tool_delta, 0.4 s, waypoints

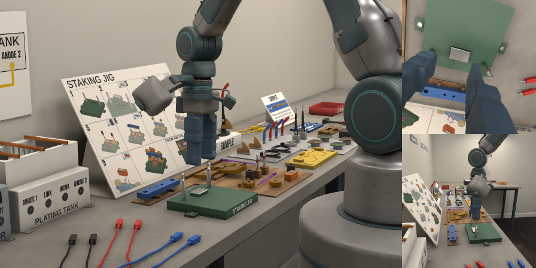R -15 356 1414, -4 100 -6, -52 -7 -85, 46. Base. Camera 454, 0 21 98, 100 1 0

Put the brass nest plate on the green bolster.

R480361502499511501503 B500500500
